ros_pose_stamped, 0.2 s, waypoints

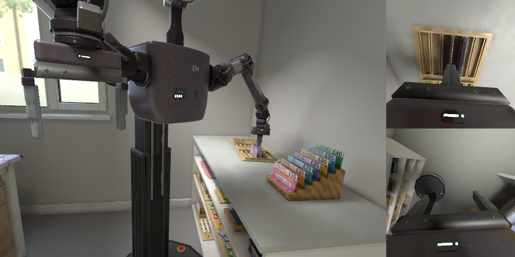R 319 -382 1135, 0 0 -100, 0 -100 0, 110. L 80 706 868, 0 0 -100, -70 -71 0, 0. Base. Camera 664 -463 1198, -71 68 -19, 68 73 4
right_pose: {position: {x: 0.3187, y: -0.3816, z: 1.1346}, orientation: {x: 1.000, y: 0.000, z: -0.001, w: 0.000}}
right_gripper: {position: 0.1100}
left_pose: {position: {x: 0.0802, y: 0.7057, z: 0.8676}, orientation: {x: -0.926, y: 0.378, z: 0.001, w: 0.000}}
left_gripper: {position: 0.0000}
base: {forward: 0.0000, left: 0.0000, turn_left: 0.000}

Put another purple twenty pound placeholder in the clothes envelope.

right_pose: {position: {x: 0.3185, y: -0.3821, z: 1.1345}, orientation: {x: 1.000, y: 0.000, z: -0.001, w: 0.000}}
left_pose: {position: {x: 0.0844, y: 0.7033, z: 0.8987}, orientation: {x: -0.926, y: 0.379, z: 0.000, w: 0.001}}
base: {forward: 0.0000, left: 0.0001, turn_left: 0.000}
